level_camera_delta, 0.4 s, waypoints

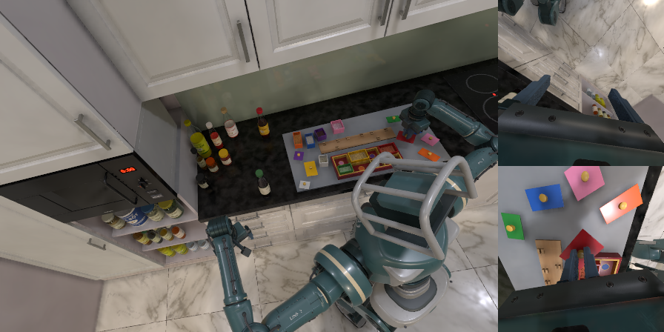R 502 1023 746, -1 100 0, 38 0 -93, 12. L -240 914 264, 0 100 0, -81 0 -58, 110. Base. Camera 1118, -18 82 54, 98 21 0

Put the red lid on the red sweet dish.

R448489479499445500488 L500500500 B500500500
